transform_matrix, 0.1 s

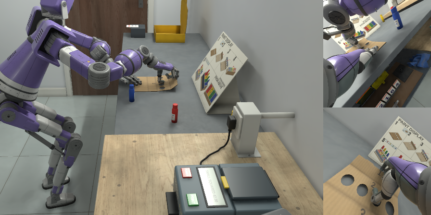R 614 -358 867, 25 -7 -96, 93 -26 26, 35, tips 14 15 111, 15 85 114, 6 43 74, -10 41 66. L 386 -251 819, 12 -15 -98, -71 68 -19, 30, tips 56 -104 74, 27 -144 97, 4 -154 101, -18 -145 98. Base. Camera -116 -1782 1566, 38 79 -47, 91 -42 3
right matrix: 0.265 0.930 0.253 0.614 0.964 -0.256 -0.070 -0.358 0.000 0.263 -0.965 0.867; gripper: 0.035; thumb: 0.014 0.015 0.111; index: 0.015 0.085 0.114; middle: 0.006 0.043 0.074; ring: -0.010 0.041 0.066
left matrix: -0.694 -0.709 0.121 0.386 -0.719 0.678 -0.151 -0.251 0.025 -0.192 -0.981 0.819; gripper: 0.030; thumb: 0.056 -0.104 0.074; index: 0.027 -0.144 0.097; middle: 0.004 -0.154 0.101; ring: -0.018 -0.145 0.098
base: 0.000 0.000 0.000

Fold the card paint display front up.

right matrix: 0.265 0.907 0.326 0.611 0.964 -0.248 -0.093 -0.358 -0.004 0.339 -0.941 0.864; gripper: 0.037; thumb: 0.015 0.009 0.115; index: 0.016 0.078 0.112; middle: 0.006 0.044 0.075
left matrix: -0.688 -0.724 0.050 0.385 -0.725 0.683 -0.090 -0.247 0.031 -0.098 -0.995 0.803; gripper: 0.015; index: 0.027 -0.143 0.097; middle: 0.004 -0.127 0.123; ring: -0.018 -0.141 0.103
